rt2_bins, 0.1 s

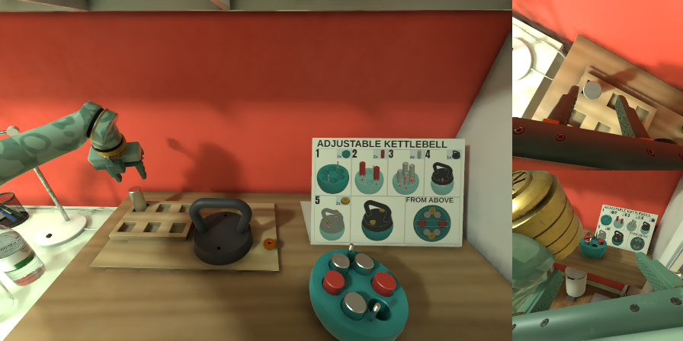R 107 -346 282, 80 57 -19, 59 -72 35, 110. L 552 574 157, 33 26 -91, 59 -81 -1, 56. Base. Head 22 31. Camera 190 34 501, 79 32 -52, 37 -93 0

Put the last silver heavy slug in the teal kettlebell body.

0 128 128 128 128 128 128 0 128 130 126 128 128 128 125 128 128 128 128 128
